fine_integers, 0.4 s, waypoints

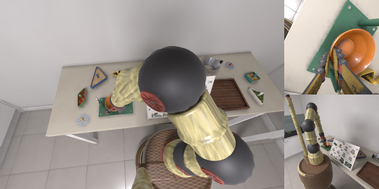R 350 333 67, 22 15 -96, 76 59 26, 8. Camera 37 191 868, 46 -3 -89, -5 -100 0
35039,33300,6684,13190,26851,3484,831

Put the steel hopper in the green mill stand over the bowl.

35056,33330,6503,13155,26873,3444,3720
